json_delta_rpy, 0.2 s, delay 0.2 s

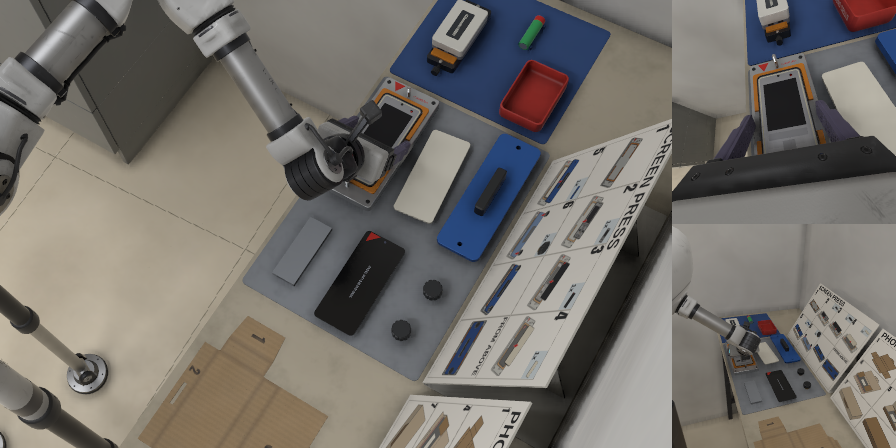R 782 -134 30, 70 29 -66, 38 -93 0, 85. Base. Camera 346 -746 1278, 21 38 -90, 81 -59 -6

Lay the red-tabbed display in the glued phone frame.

{"arm": {"position": {"x": -0.3, "y": 0.1, "z": 11.9}}}
